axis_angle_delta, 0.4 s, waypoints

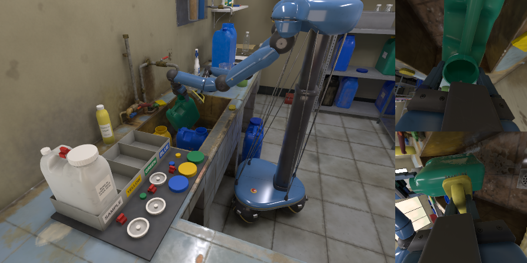R 608 -148 372, 14 79 -59, -2 -60 -80, 24. L 658 74 426, -8 -52 -85, 91 -38 15, 76. Base. Camera 139 1403 1039, 25 -81 -53, -96 -29 -1

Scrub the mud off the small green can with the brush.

right position: 0.0 0.0 0.1; rotation: 0.73 -0.68 -0.11 0.1; gripper: 1.4
left position: -4.5 -0.7 -4.5; rotation: 0.28 -0.39 -0.88 39.4; gripper: 6.6
